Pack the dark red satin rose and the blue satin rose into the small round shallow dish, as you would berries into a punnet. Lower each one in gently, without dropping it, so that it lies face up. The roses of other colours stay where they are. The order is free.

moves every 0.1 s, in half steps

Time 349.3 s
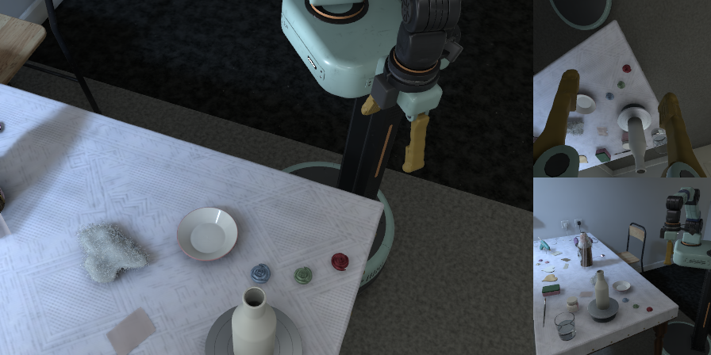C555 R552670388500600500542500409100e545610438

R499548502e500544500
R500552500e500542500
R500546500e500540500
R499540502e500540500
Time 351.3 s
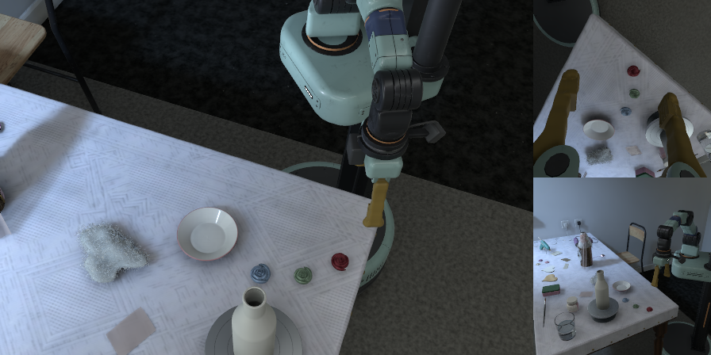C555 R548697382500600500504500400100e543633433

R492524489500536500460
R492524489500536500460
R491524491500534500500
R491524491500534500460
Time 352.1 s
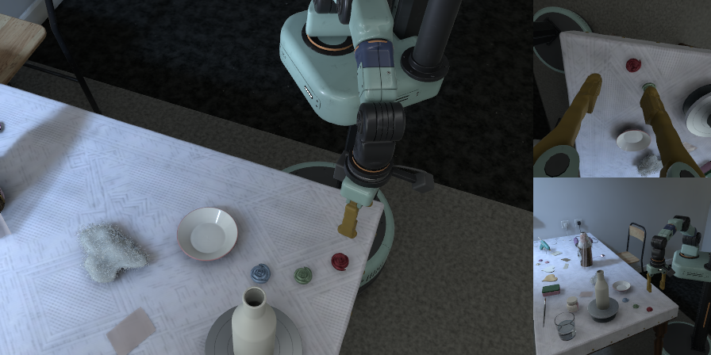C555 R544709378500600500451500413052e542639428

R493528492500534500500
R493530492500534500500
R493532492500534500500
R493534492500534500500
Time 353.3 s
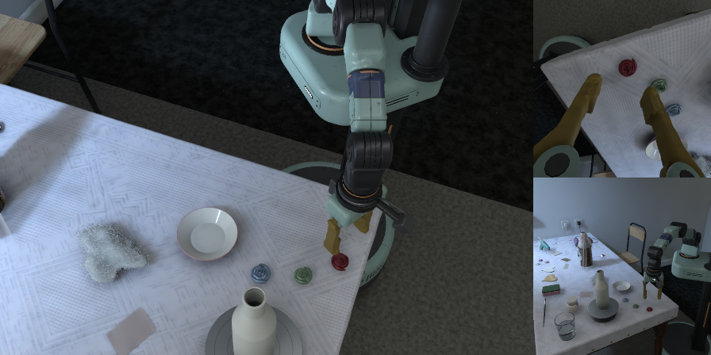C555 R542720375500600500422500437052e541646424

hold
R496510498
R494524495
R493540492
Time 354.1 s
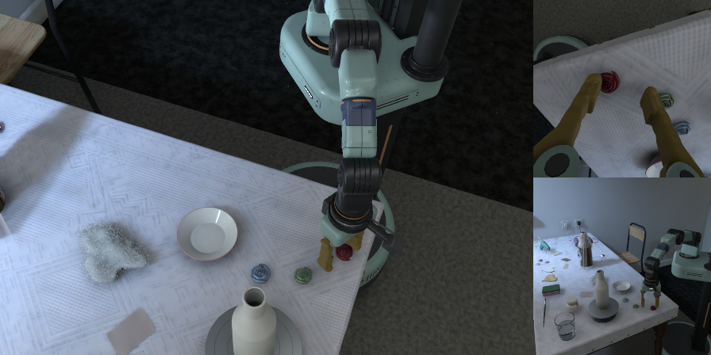C555 R540732374500600500422500437052e540654421

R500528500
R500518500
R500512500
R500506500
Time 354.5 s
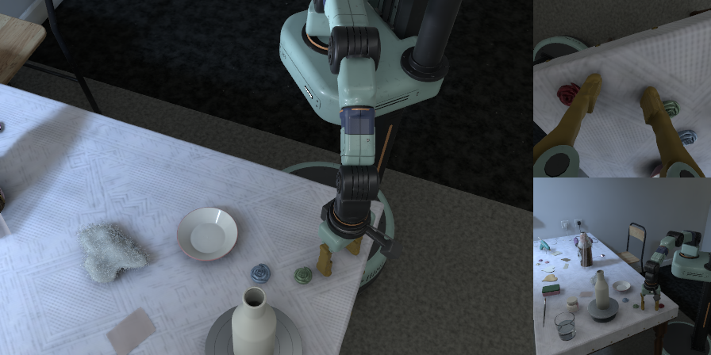C555 R540737374500600500422500437052e540657421

hold
hold
hold
R500490500
R501474503500502500500
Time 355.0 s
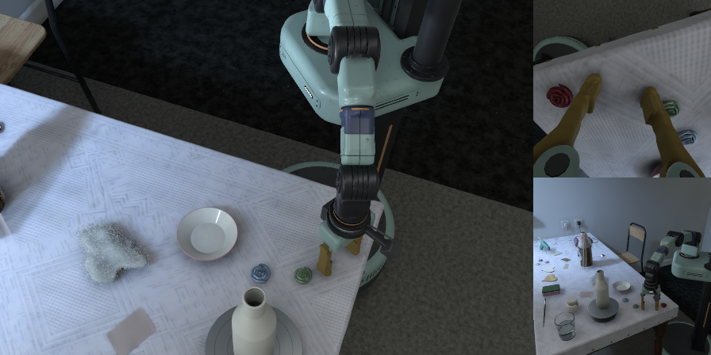C555 R540736374500600500422500437052e540657421

R506456512500504500500
R511446523500506500500
R519450540500506500500
R525462554502508501500
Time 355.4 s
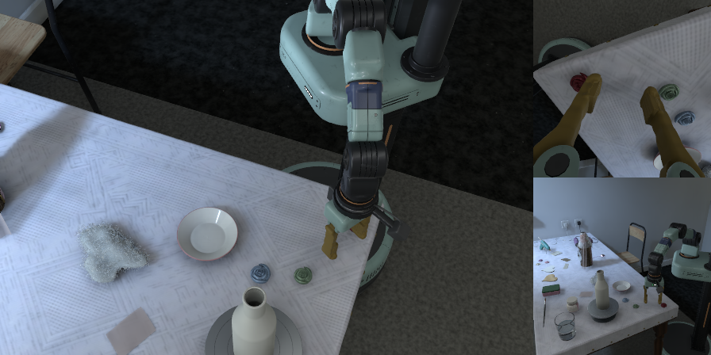C555 R543726378500600499420500440052e541645425

R525482554503508499500
R520500545501506498500
R513510528
R508512515
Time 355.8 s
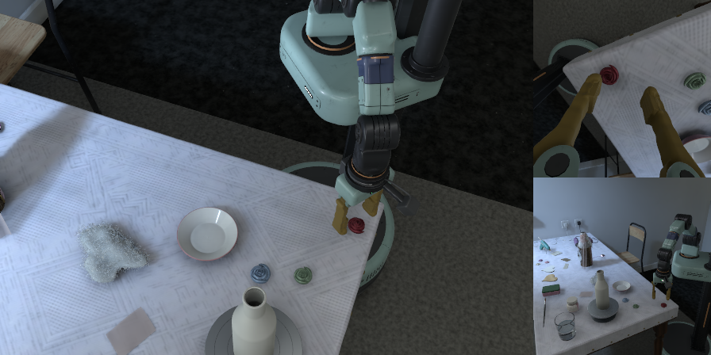C555 R547724387500600499418500443052e543637430

R504508506
hold
R499500502
hold
R499502502
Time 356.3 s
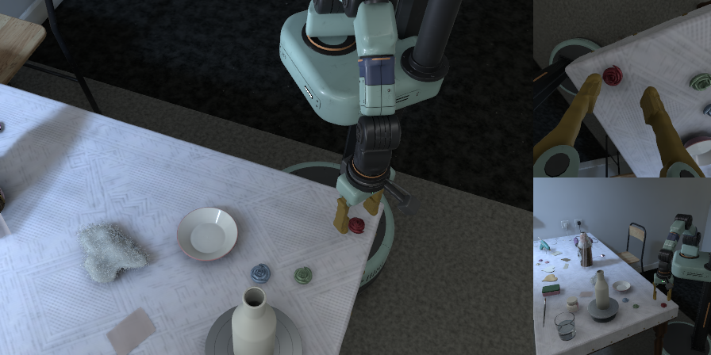C555 R548726388500600500418500443052e543637430

R502510510502494501500
R507520519502486501500
R507530519500478500500
R504536515500476500500
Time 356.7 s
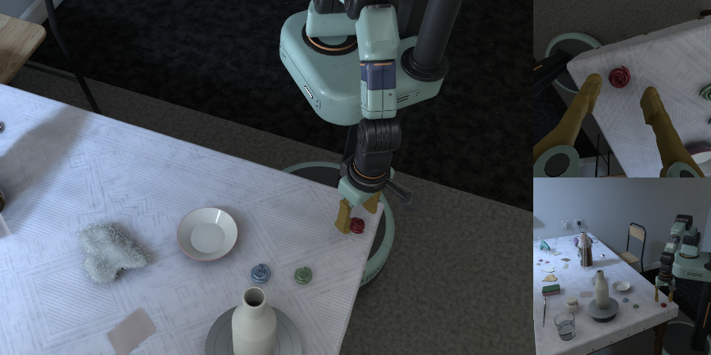C555 R549731392500600500425500434052e544638430

R503536508500482500500
R501530503
R500520500
R499512502
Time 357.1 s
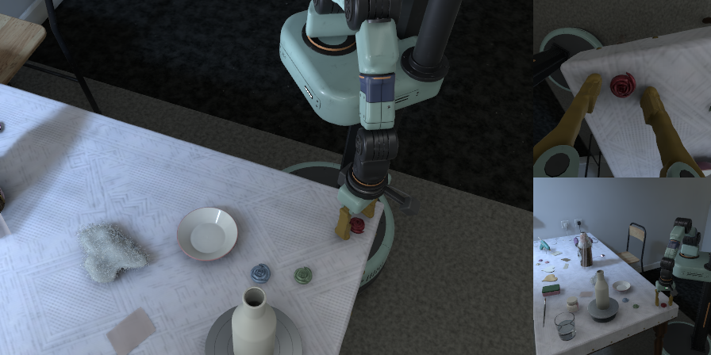C555 R549736392500600501429500430052e545641428

R500506500
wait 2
R500504500500500500490
R500504500500500500490
R500504500500500500490
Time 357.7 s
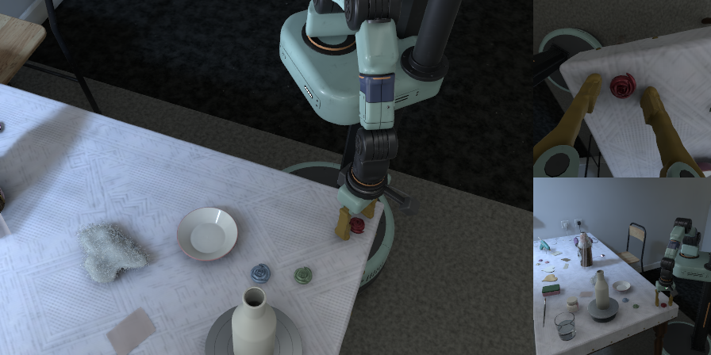C555 R549737392500600500429500430052e545641427

hold
R500504500500500500490
R498502499502500501490
R500502500502500501490
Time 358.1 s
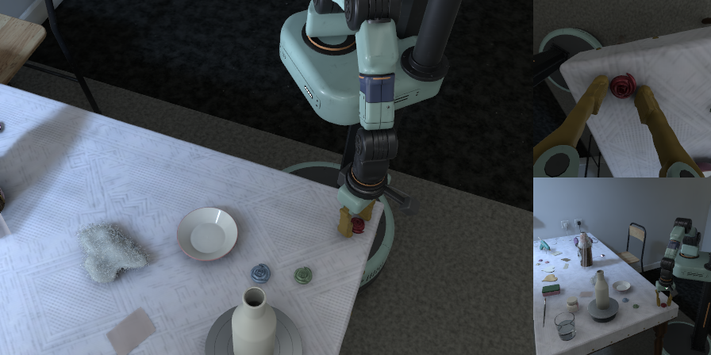C555 R549737392500600500429500430032e545641427

R500502500500500500488
hold
hold
R499494502
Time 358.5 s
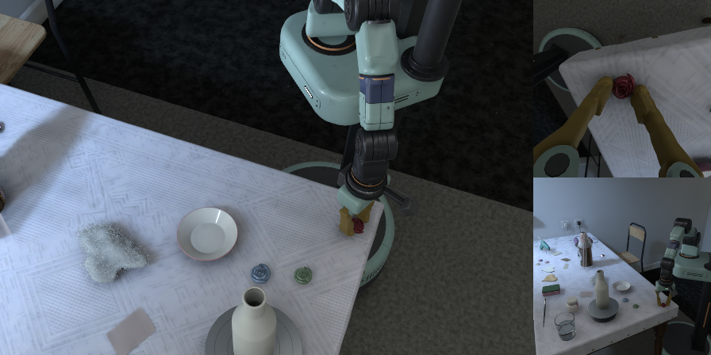C555 R549737392500600500429500430025e545641427

R494480499
R478466496500496500500
R454456494500488500500
R431458491499478502500
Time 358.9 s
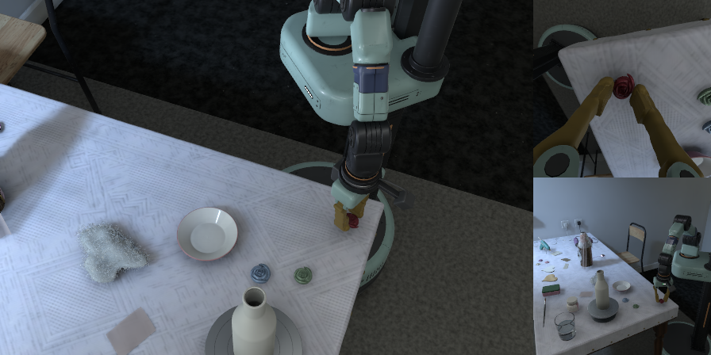C555 R544730392500600500432500427023e542638430

R413464487499468502500
R407472486500464504500
R409480487500464504500
R413488487498462504500
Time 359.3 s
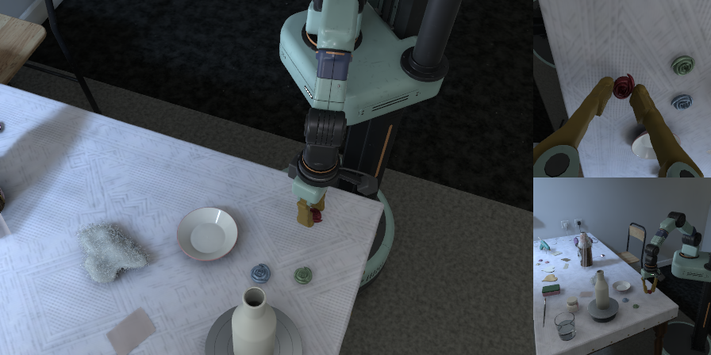C555 R526724389499600500451499413023e532636431

R415490488498462504500
R415492488497462505500
R413496487497462505500
R411498486498462504500
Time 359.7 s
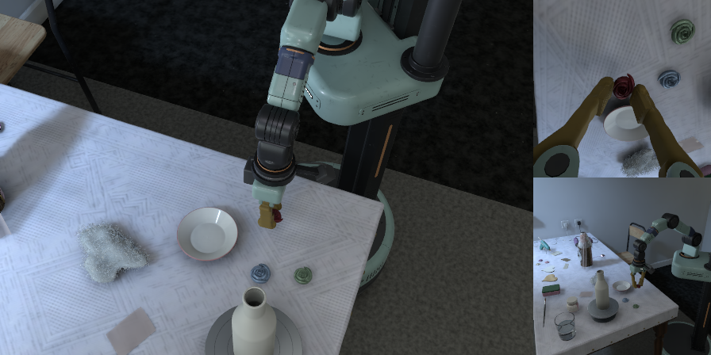C555 R508722387498600498477497403023e524640431

R409500485498464504500
R415502488498470504500
R427506490498476504500
R446508492499484502500
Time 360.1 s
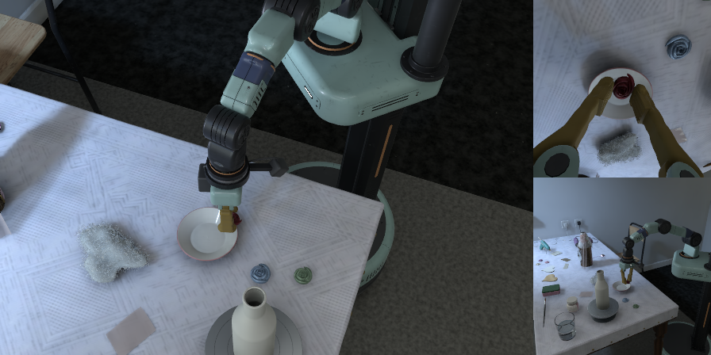C555 R490723385498600496499496400023e515648430

R465510494499490502500
R482508496499494502500
R492504498
hold
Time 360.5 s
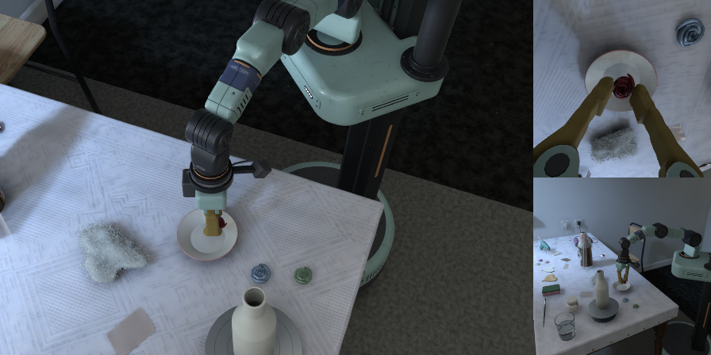C555 R485724384497600496504496400023e512653429

hold
hold
R500502496500514500500
R500506491499528497500
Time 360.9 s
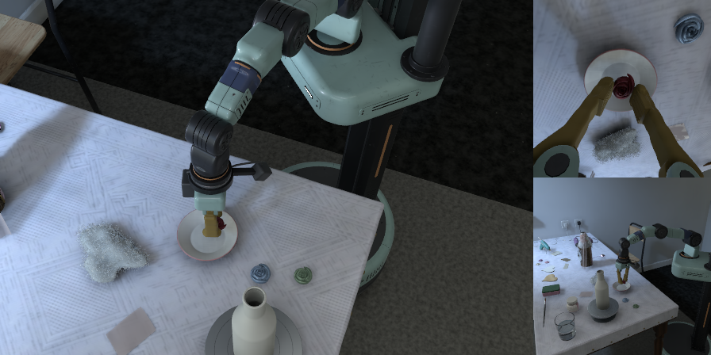C555 R485725383497600496498496400023e512654429

R500510491497534496500
R499510493496536498500
R498508495496536498500
R500508496498536499500
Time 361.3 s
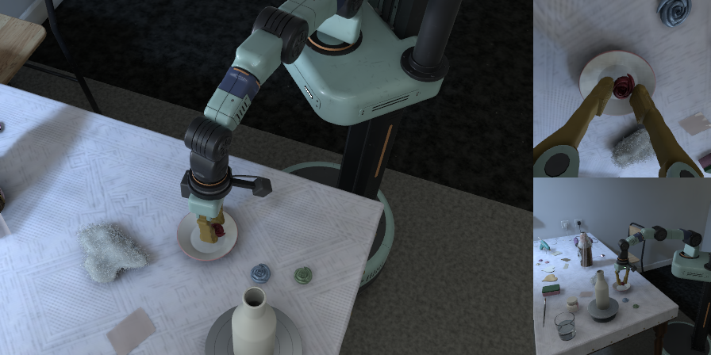C555 R485727382498600494472494404023e512657428

R500508496498534499500
R499510497496534498500
R499510497496534498500
R499510497498536499500
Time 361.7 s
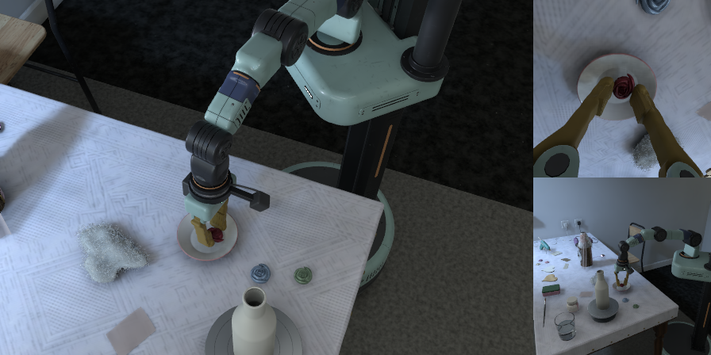C555 R485729381497600493448493415023e512658428

R501510498498536499500
R500512500496532500500
R498516499497520501500
R500520500500510500500
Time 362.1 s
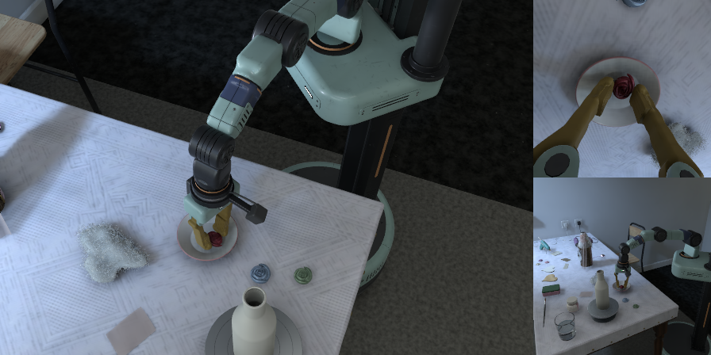C555 R485732381496600493432492427023e512658428

R500518500
R500510500
R500504500
R500502500
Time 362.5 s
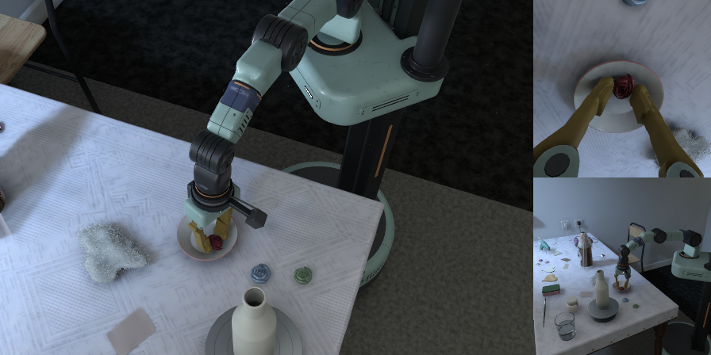C555 R485734381496600493432492427023e512660427

hold
hold
R500500500500500500510
R500500500500500500508
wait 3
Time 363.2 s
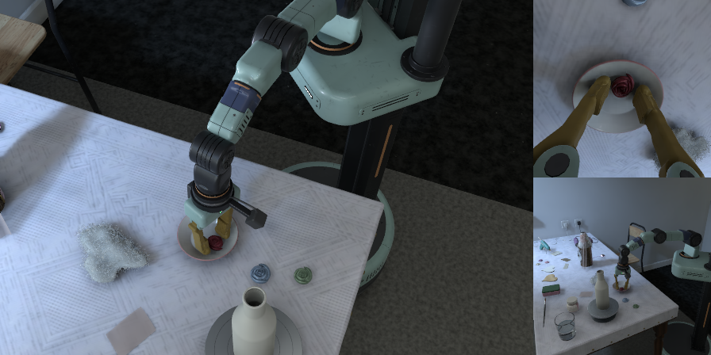C555 R485734381496600493432492427031e512660427

hold
R500498500
R500486500498500499500
R505472498497500496515
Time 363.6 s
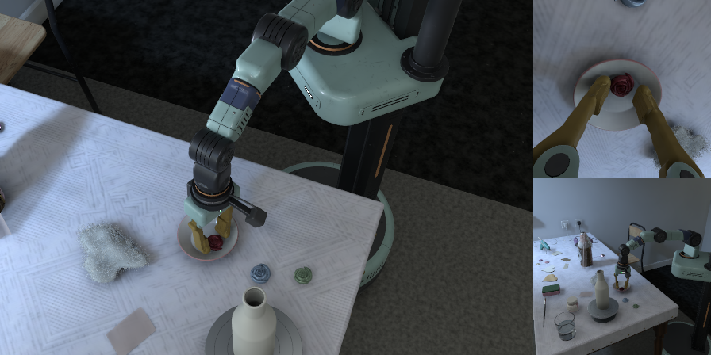C555 R485732380496600492432492427031e512659427

R519460489495500491500
R532452480492502485500
R549458468486502478500
R563470461483502472500
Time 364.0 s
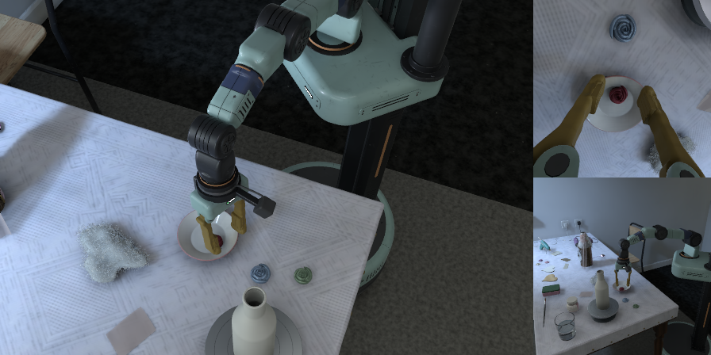C555 R493723375508598484430495429046e513655428

R569484458483500472500
R567496457484500473500
R558506463486502478500
R545512471488502483500
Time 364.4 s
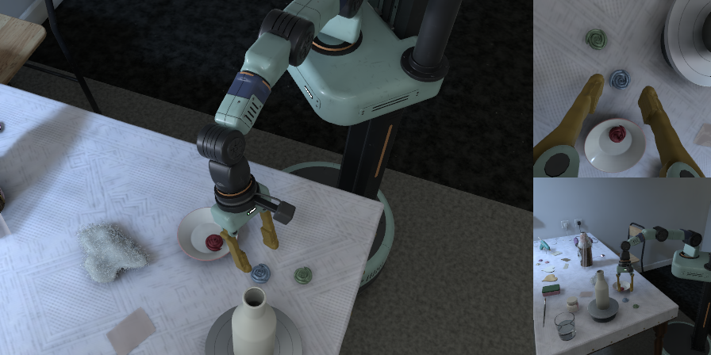C555 R506723367525593474429499430046e514657427

R529512481492500489500
R514512489496500494500
hold
hold
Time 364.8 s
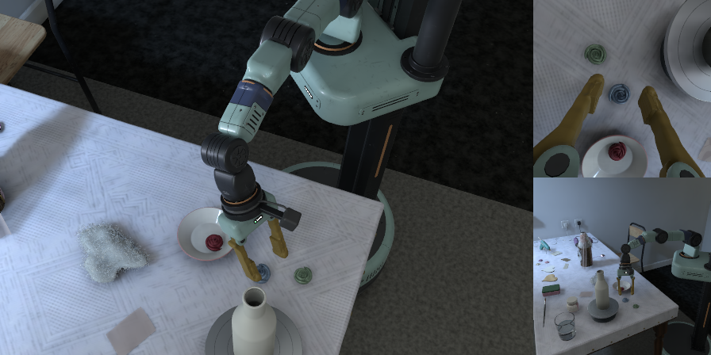C555 R509725365528592472429500430046e515659426

R500500500
hold
R500502500498500499506
R497512501497498496500
R495524502495496496500
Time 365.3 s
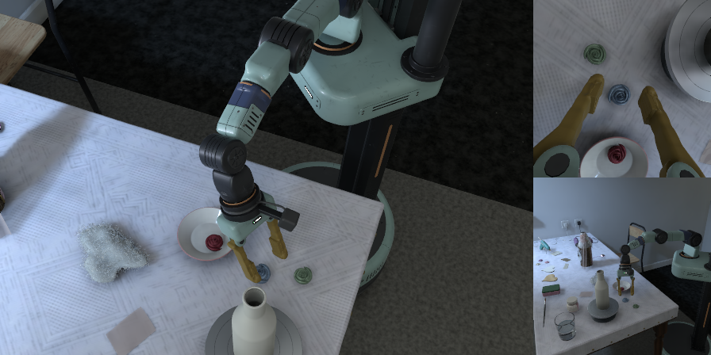C555 R509727365530591470429500429046e514660426

R496532503494496495500
R499536502495496493500
R498532499495496496500
R498526499
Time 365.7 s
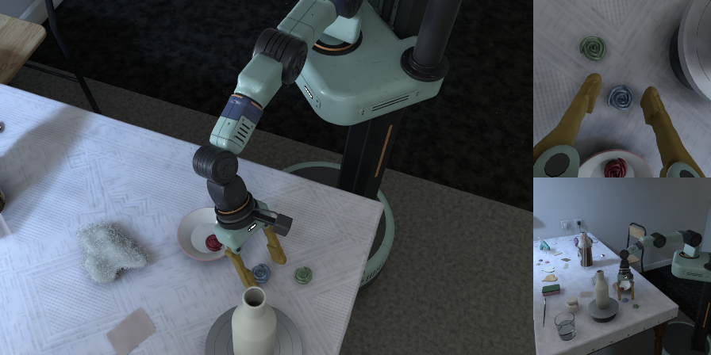C555 R508734365534588468432500427052e512666426

R500518500
R500512500
hold
R500502500
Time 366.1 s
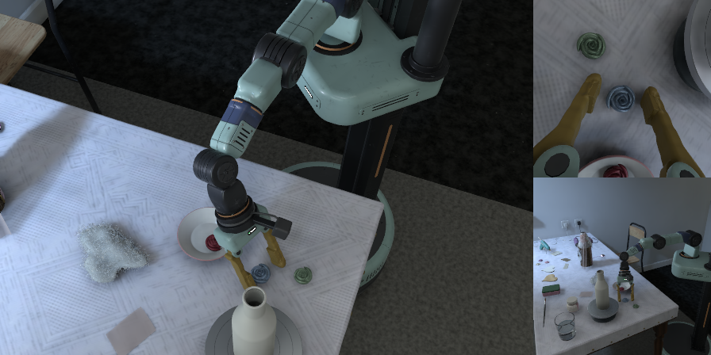C555 R508736365534588468432500427052e512668426

hold
hold
hold
R500502500500500500474
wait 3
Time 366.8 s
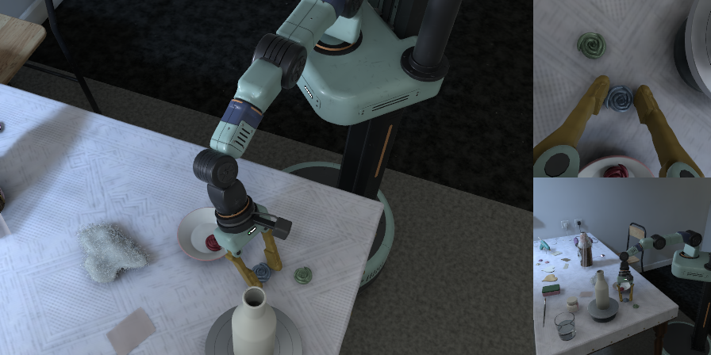C555 R508736365534588468432500427032e512669426

hold
hold
R500500500
R497488501
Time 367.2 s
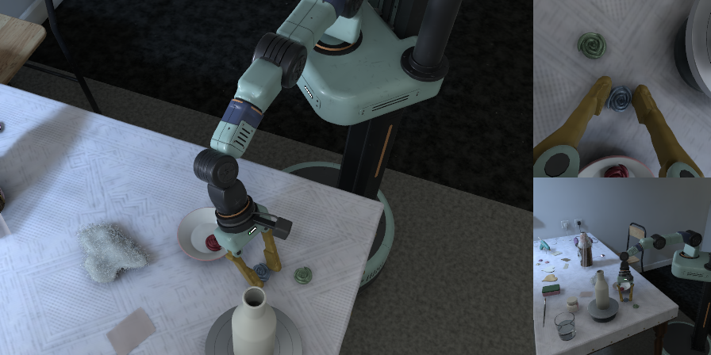C555 R509736365534589468432500427028e512668426

R494472504
R480456515
R463448527497500501500
R443450541
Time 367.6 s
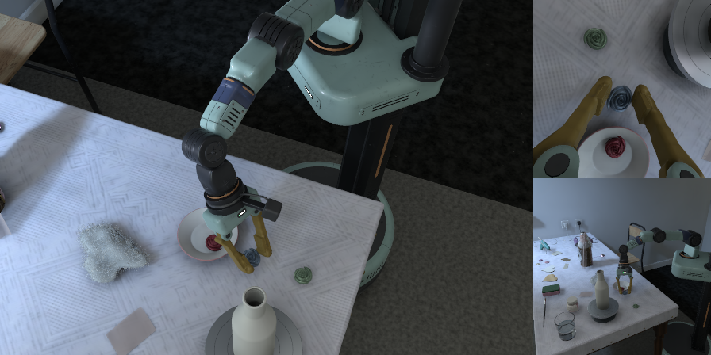C555 R504728368534588467432499427027e510660428

R427460551496502503500
R422476556496502503500
R428488554
R439500544499500502500
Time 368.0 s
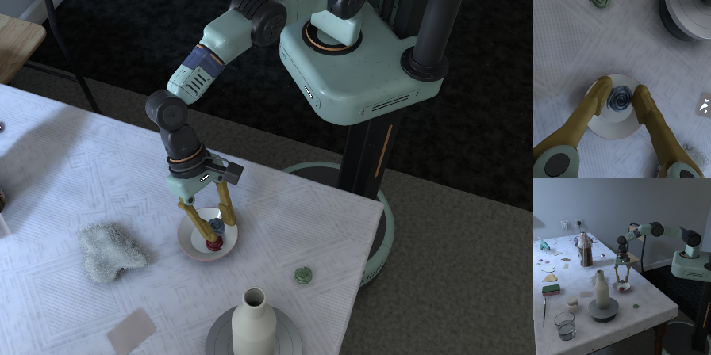C555 R487721380532588464431496428027e503654435

R450508534
R467510522
R481510513499500502500
R493508505
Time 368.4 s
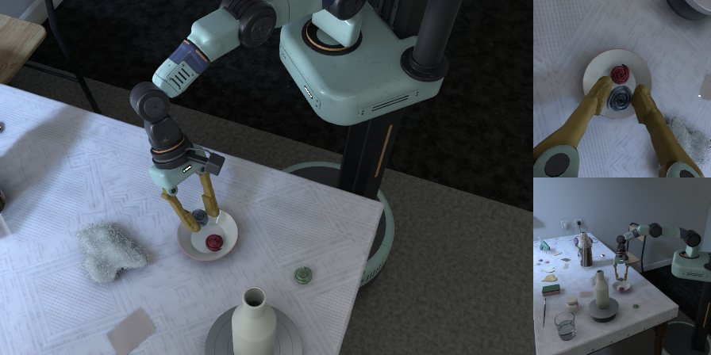C555 R481723384531588464431495428027e499657438

hold
hold
hold
R497512501502500501500
R496524503
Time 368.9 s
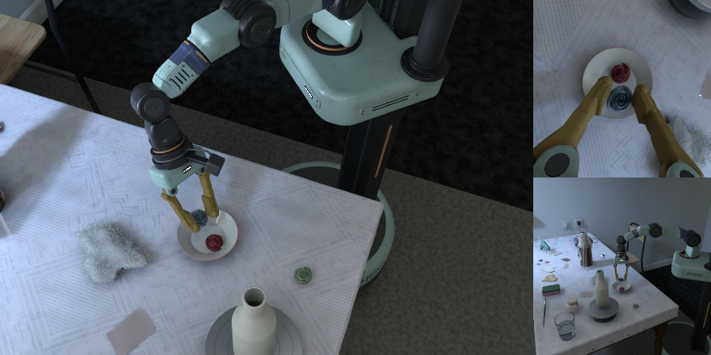C555 R481724384531588464431495428027e499658438

R499532502
R500532500
R500528500
R499520502
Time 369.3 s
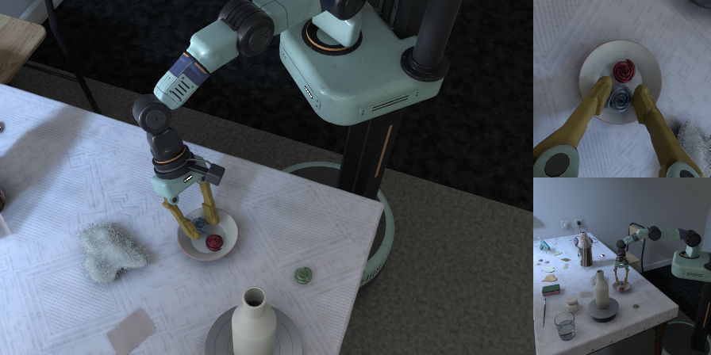C555 R481730385531588464431495428027e498662438

R497514501
R500510500
R500506500
hold
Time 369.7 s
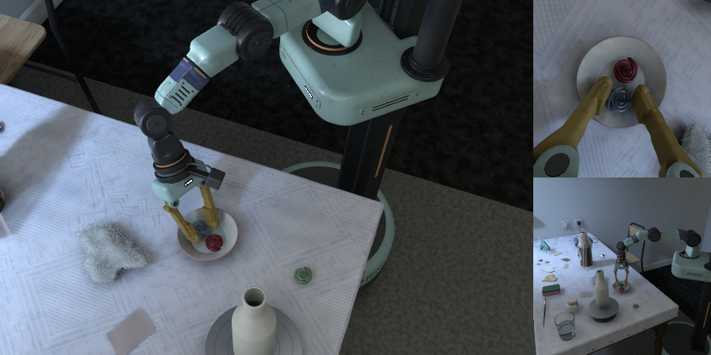C555 R481733385531588464431495428027e498664438

hold
hold
R500500500500500500510
hold
hold
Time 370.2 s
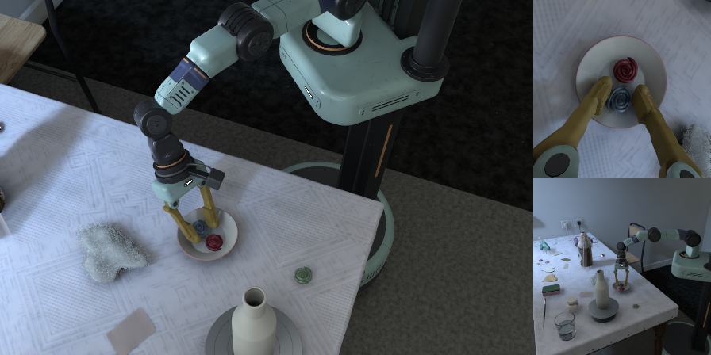C555 R481733385531588464431495428027e498664438

hold
hold
hold
R499494502
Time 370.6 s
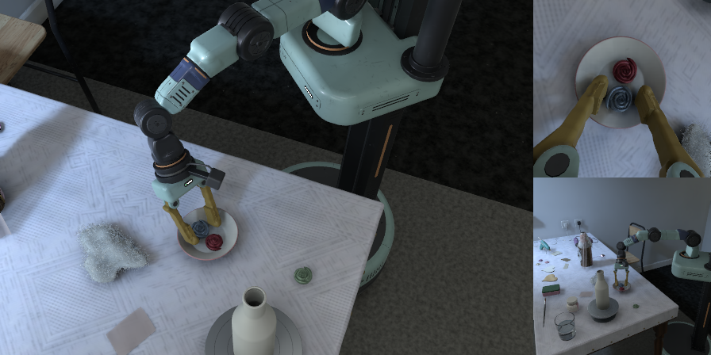C555 R481733385531588464431495428037e498664438

R499482502
R501464503500500500540
R505446504500500500540
R507434508500500500540
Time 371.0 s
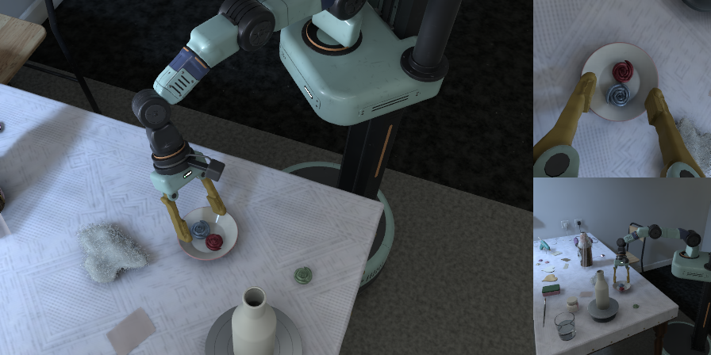C555 R481728385531588464431495428064e499658438

R509428513500500500523
R510432516
R511444519
R510460516
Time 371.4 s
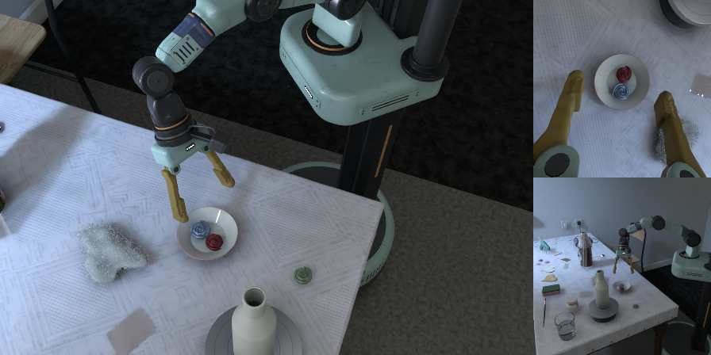C555 R483712388530588464431494428100e502645442

R508474511
R505486507
hold
hold
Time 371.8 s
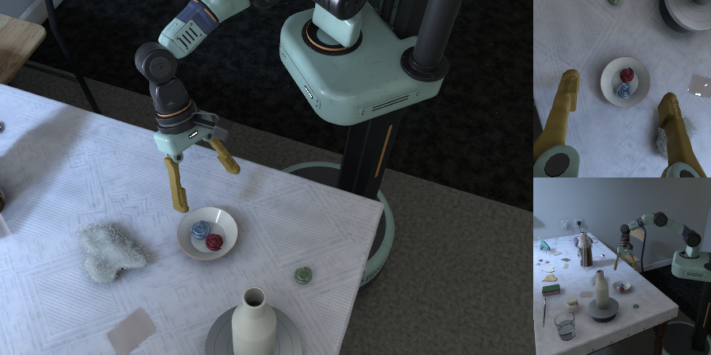C555 R484708390530588464431495428100e503642443

hold
hold
hold
hold
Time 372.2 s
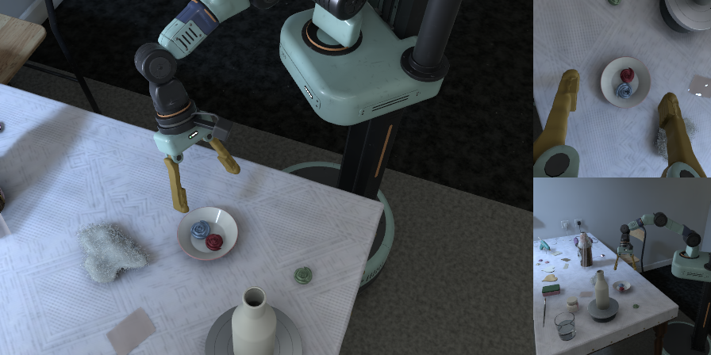C555 R484708390531588464431495428100e503642443

hold
hold
hold
hold
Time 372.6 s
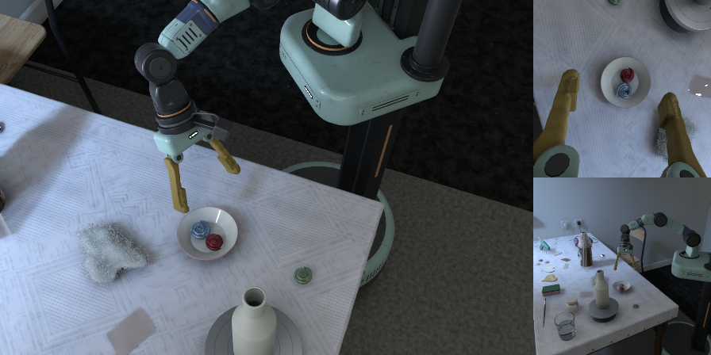C555 R484708390531588464431495428100e503642443

done
